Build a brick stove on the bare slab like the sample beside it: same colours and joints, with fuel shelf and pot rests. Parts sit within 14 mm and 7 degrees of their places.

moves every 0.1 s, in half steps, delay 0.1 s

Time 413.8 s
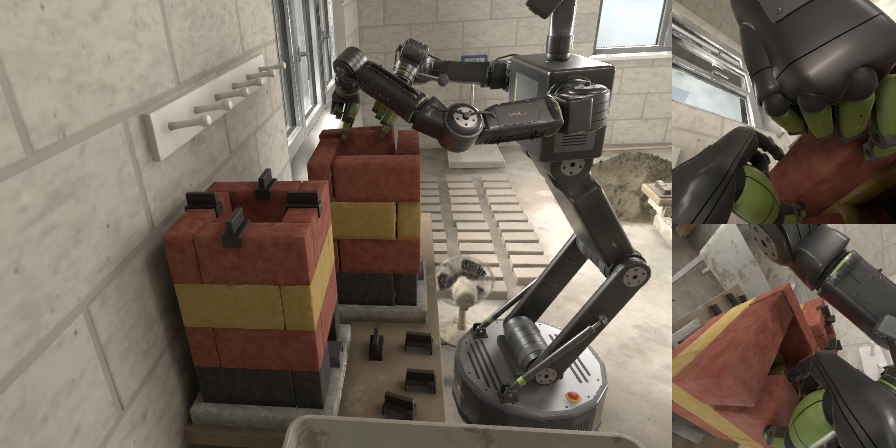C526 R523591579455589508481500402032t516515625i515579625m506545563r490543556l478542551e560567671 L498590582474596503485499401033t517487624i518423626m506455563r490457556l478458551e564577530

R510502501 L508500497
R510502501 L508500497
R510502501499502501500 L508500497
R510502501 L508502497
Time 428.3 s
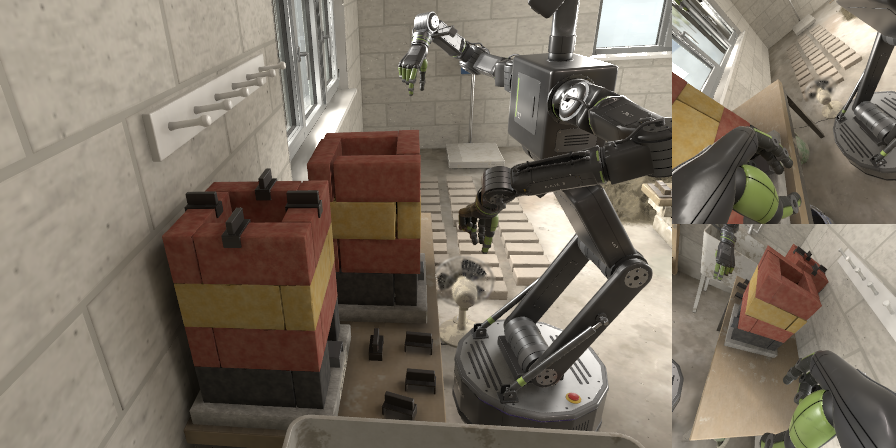C526 R559585675500600500443500418044t515506625i515587625m506544574r490540566l479539559e622573732 L576647520499600500508500400029t515476625i523431625m506431625r490460566l478461559e639575465

B510545466
B512551461
B513555458
B514557456
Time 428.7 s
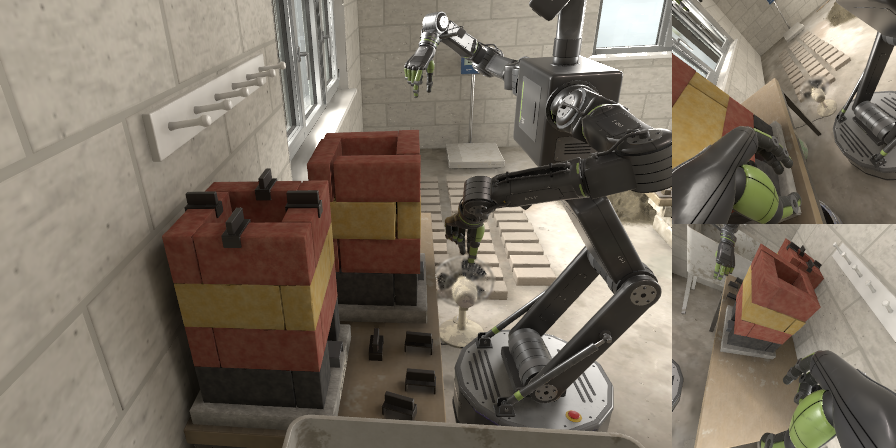C526 R563584663500600501435501424044t515506625i515587625m506544574r490540566l479539559e631573715 L565647507499600500498500400029t515476625i523431625m506431625r490460566l478461559e621574448

B514557455
B514555457
B512550461
B510543467
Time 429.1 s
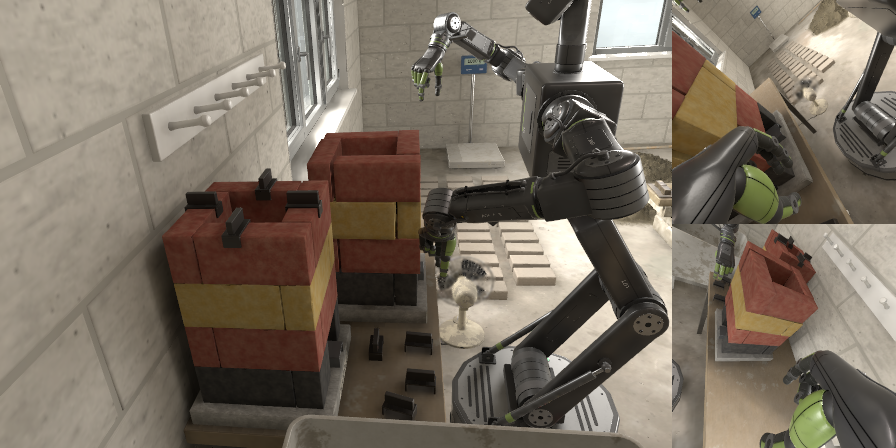C526 R566584649501600501426501433044t515506625i515587625m506544574r490540566l479539559e641573692 L547647495499600500485500401029t515476625i523431625m506431625r490460566l478461559e595575428

B508534473
B506524481
B503513490
hold
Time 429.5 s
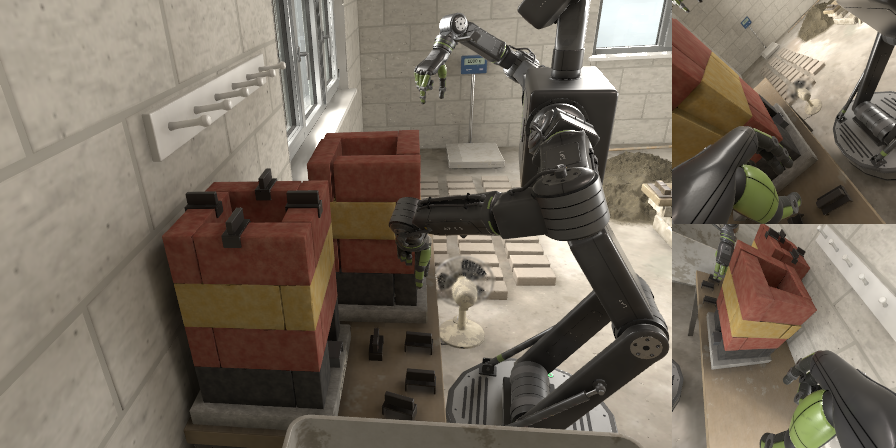C526 R566584640501600501420501440044t515506625i515587625m506544574r490540566l479539559e646573676 L534648488500600500476500403029t515476625i523431625m506431625r490460566l478461559e577575418

hold
hold
hold
hold
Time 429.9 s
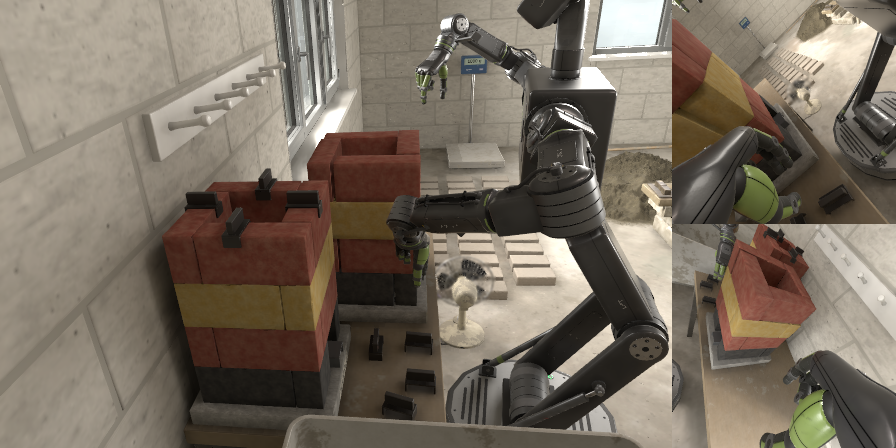C526 R567585641501600500420501440044t515506625i515587625m506544574r490540566l479539559e646573675 L534647489499600500476500403029t515476625i523431625m506431625r490460566l478461559e576575417

hold
hold
hold
hold
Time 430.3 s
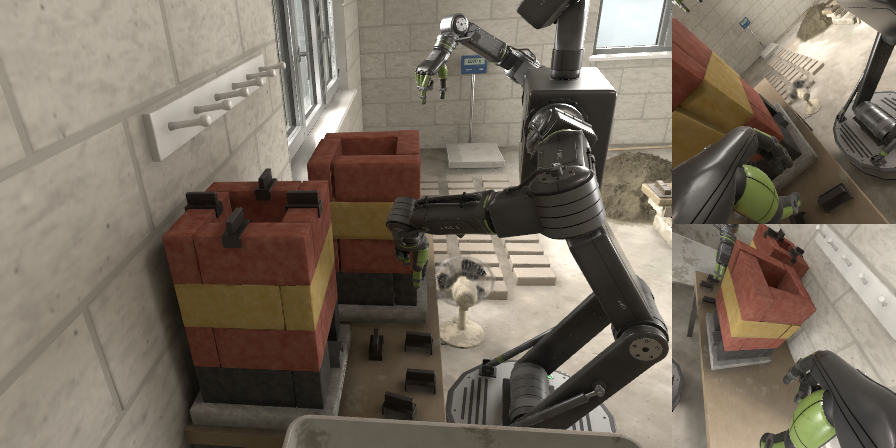C526 R566584640501600500420501440044t515506625i515587625m506544574r490540566l479539559e646573675 L534647488500600500476500403029t515476625i523431625m506431625r490460566l478461559e576575417

L501516499
L503538497
L503562497
L500578497
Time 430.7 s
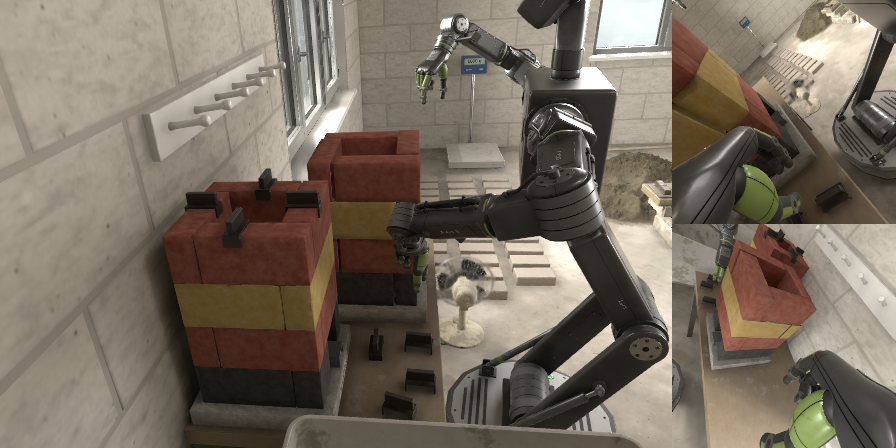C526 R567584640501600500420501440044t515506625i515587625m506544574r490540566l479539559e646573675 L534651488500600500476500403029t515476625i523431625m506431625r490460566l478461559e575576418

L501584499
L503582500
L503564500
L503542500497502500500
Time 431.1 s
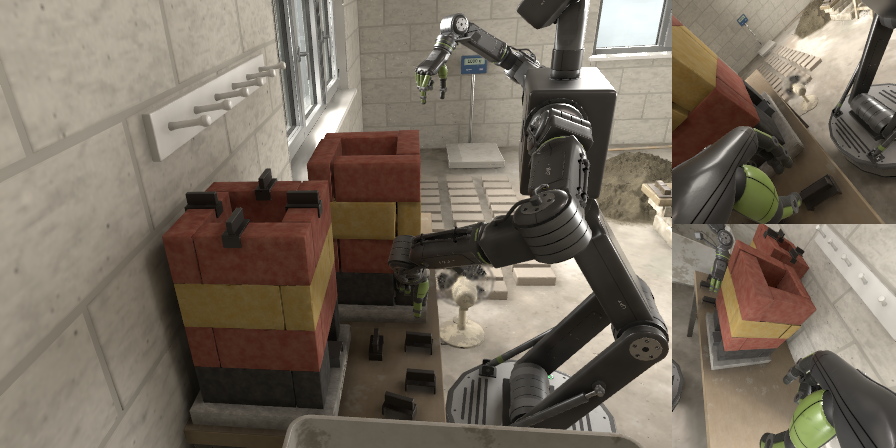C526 R567584640501600500420501440044t515506625i515587625m506544574r490540566l479539559e646573675 L534667488500600501476500403029t515476625i523431625m506431625r490460566l478461559e572587420

L501520499
L501504499500500500500
hold
hold
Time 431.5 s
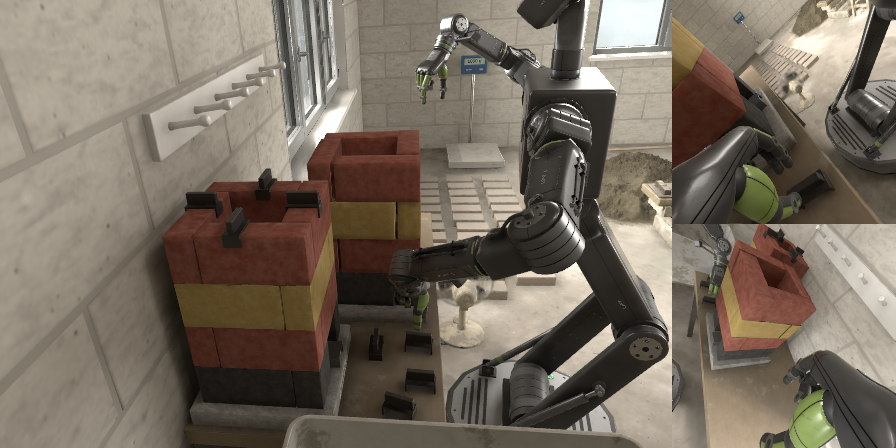C526 R567584640501600500420501440044t515506625i515587625m506544574r490540566l479539559e646573675 L534676488500600500475500403029t515476625i523431625m506431625r490460566l478461559e572591421

hold
hold
L499498499
hold
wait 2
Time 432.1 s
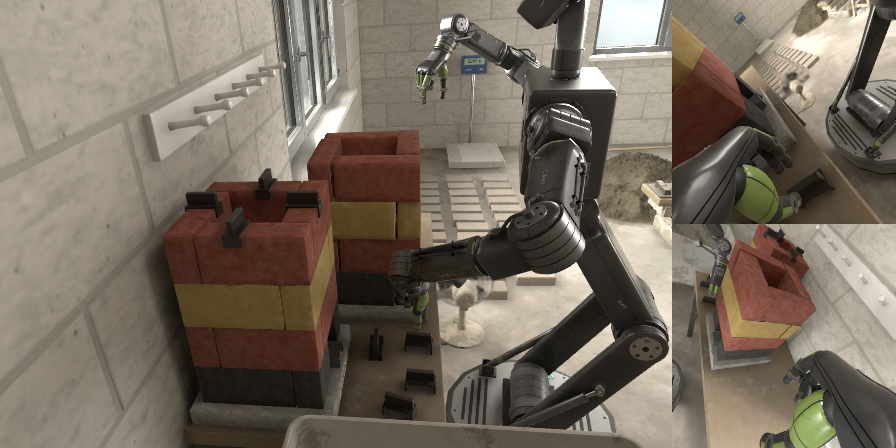C526 R567584640501600500420501440044t515506625i515587625m506544574r490540566l479539559e646573675 L534675487500600500475500403029t515476625i523431625m506431625r490460566l478461559e572591421

L500512500
L500526500501498501500
L503540500
L503546500
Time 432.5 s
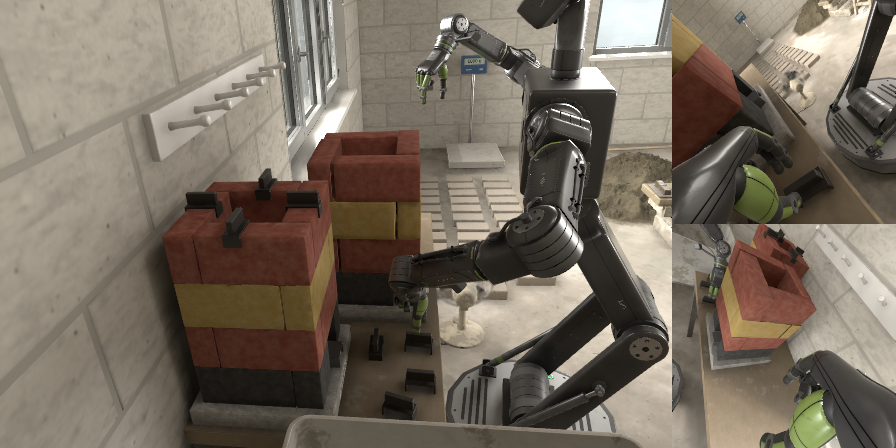C526 R567584640501600500420501440044t515506625i515587625m506544574r490540566l479539559e646573675 L533679487500600500476500403029t515476625i523431625m506431625r490460566l478461559e571593421

L503540500
L501528499
L503516500
hold
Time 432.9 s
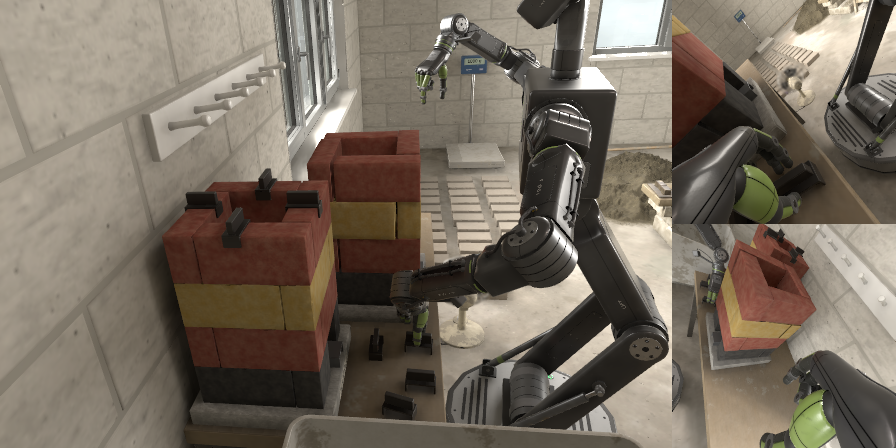C526 R567584640501600500420501440044t515506625i515587625m506544574r490540566l479539559e646573675 L533687487500600500476500403029t515476625i523431625m506431625r490460566l478461559e571598423

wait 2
Lt500494500i500504500m500504500
hold
Lt500494500i500504500m500504500
Lt500495500i500504500m500504500
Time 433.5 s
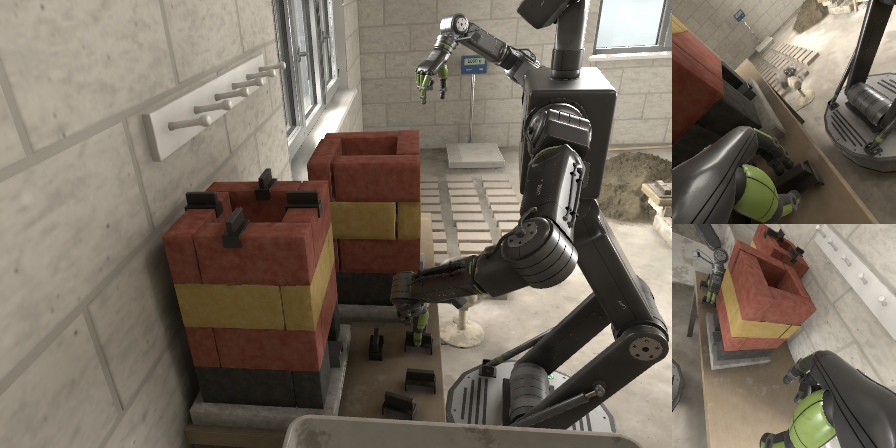C526 R567584640501600500420501440044t515506625i515587625m506544574r490540566l479539559e646573675 L534688488500600500476500403023t515472625i523434625m506434625r490460566l478461559e571599423

Lt500495500i500504500m500504500
Lt500495500i500504500m500504500
Lt500495500i500504500m500504500
Lt500495500i500504500m500504500
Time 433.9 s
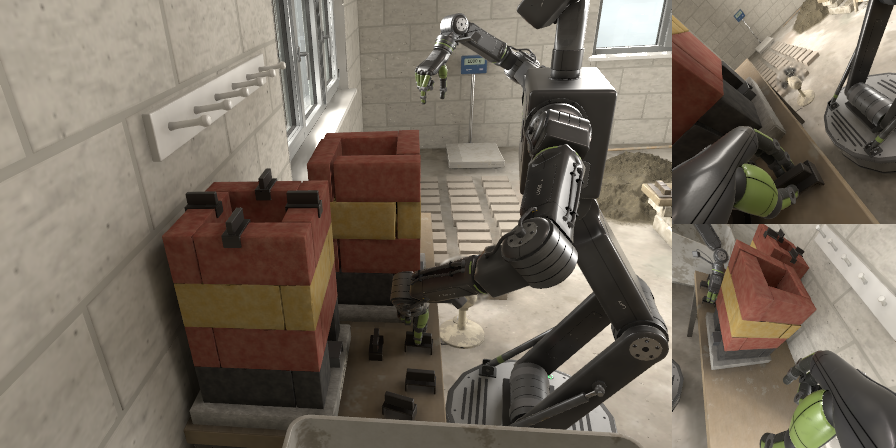C526 R567584640501600500420501440044t515506625i515587625m506544574r490540566l479539559e646573675 L534688488500600500476500403012t515466625i523439625m506438625r490460566l478461559e571599423

Lt500500499i500505500m500505500
Lt500494498i500502499m500502499r500500499
Lt501489496i499504498m500503498r500500497l501500498
Lt502483494i499504498m500504497
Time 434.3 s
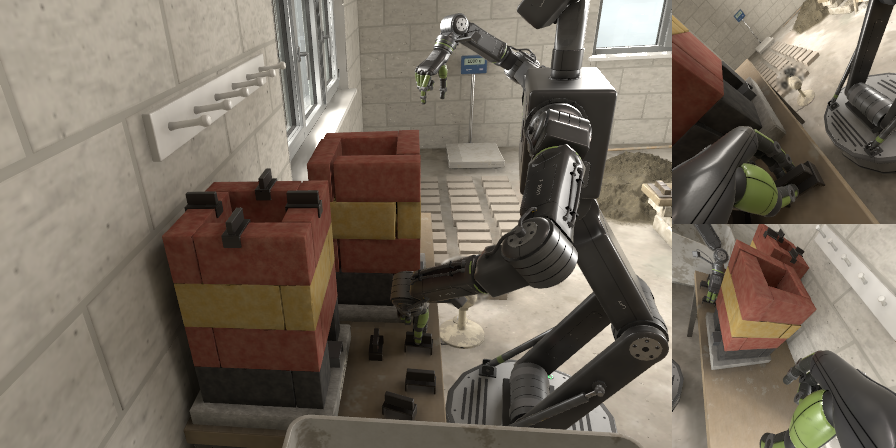C526 R567584640501600500420501440044t515506625i515587625m506544574r490540566l479539559e646573675 L534688488500600500476500403009t515466625i524442626m506441626r490460566l478461559e571599423

L500488500i499505498r500500497l501499497
L500472500i499506498m500506497r500500497
L500456500t501487496r500500497l501500498
L500448500i499507498r500500497l500500498
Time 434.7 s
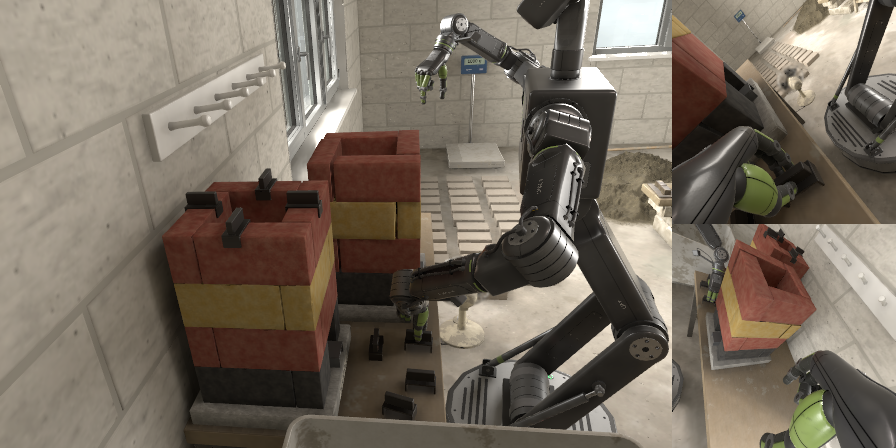C526 R567584640501600500420501440044t515506625i515587625m506544574r490540566l479539559e646573675 L533685488500600500476500403007t515462624i524440625m507440625r490460562l479460556e571597423

L500456500r500500497l500500498
hold
Lr500499497l500499498
hold
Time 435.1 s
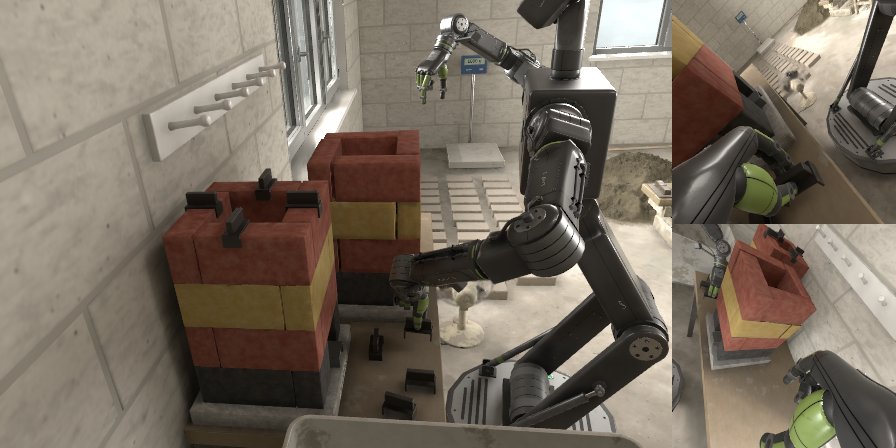C526 R567584640501600500420501440044t515506625i515587625m506544574r490540566l479539559e646573675 L533678487499600500476500403007t515463624i524441625m507440625r490460559l479460554e572592421

hold
L503496500r499499499l500499498
L503492500
L503476500
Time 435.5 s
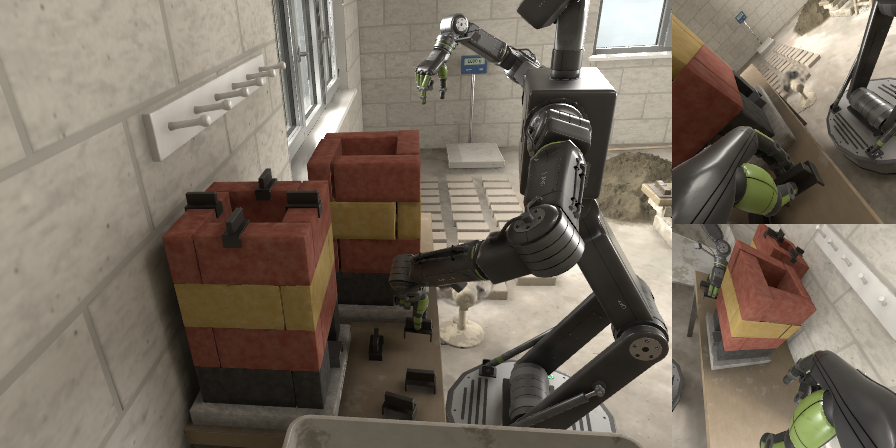C526 R567584640501600500420501440044t515506625i515587625m506544574r490540566l479539559e646573675 L533678487500600500476500403007t515463624i524441625m507440625r490459557l478459552e572592421

L500452500m499507497r500499499
L500424500
L500404500500498500500
L500394500
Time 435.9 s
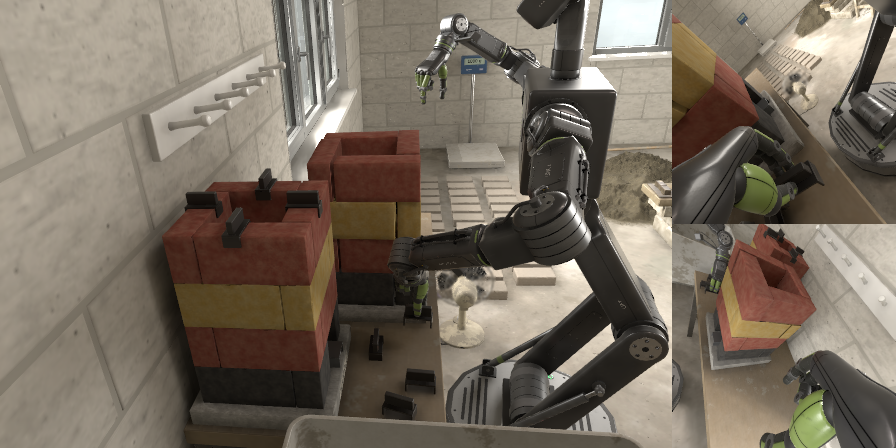C526 R566584640501600500420501440044t515506625i515587625m506544574r490540566l479539559e646573675 L533666487499600500476500403007t515463624i524441625m506440625r490458556l478458551e573586419

L500388500500498500500
L501390501
L501390501501496499500
L500390503
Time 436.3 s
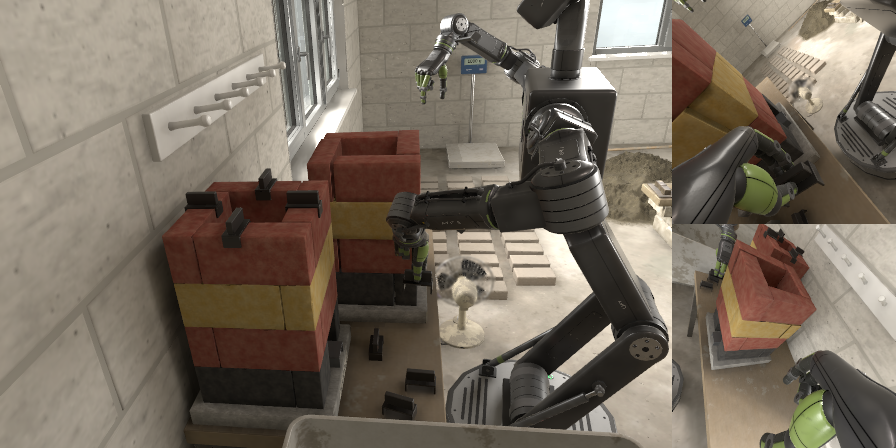C526 R567584640501600500420501440044t515506625i515587625m506544574r490540566l479539559e646573675 L533642488500600500478500402007t515463624i524440625m506440625r490458556l478458551e576573417

L502390504500498500500
L500390508500498500500
L501390514501496499500
L501392520
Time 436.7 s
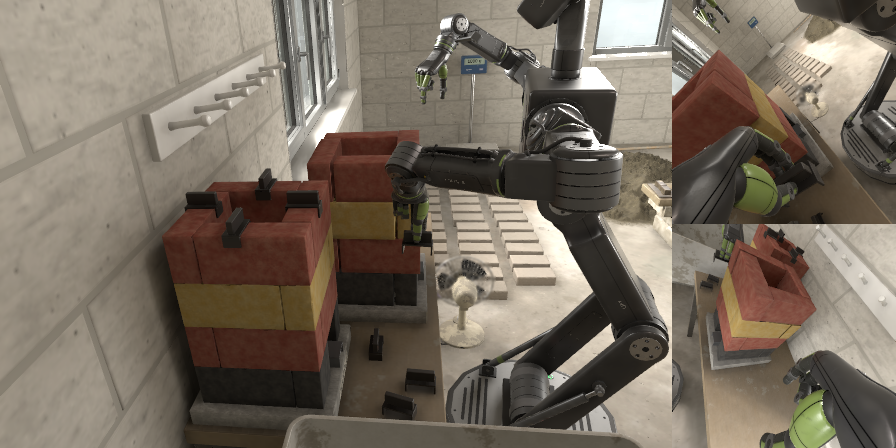C526 R567584640501600500420501440044t515506625i515587625m506544574r490540566l479539559e646573675 L533618489499600500480500402007t515463624i524441625m506440625r490458556l478458551e580565416

L502394527
L504398537500498497500e423590524
L503402544500496497500e397592549
L502406557e378564575
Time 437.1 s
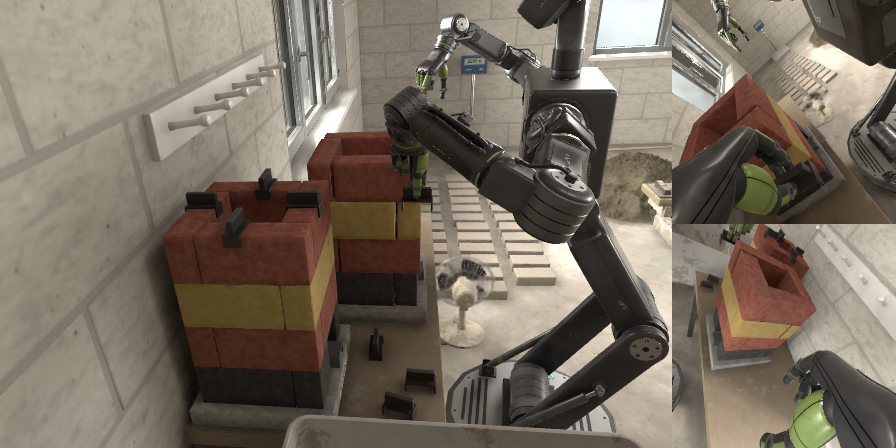C526 R567584640501600500420501440044t515506625i515587625m506544574r490540566l479539559e646573675 L534596495500600500482500402007t515463624i524441625m506440625r490458556l478458551e572577419

L504412566500498500500e381530586
L504420575500496500500
L509426582
L510436589501498499500
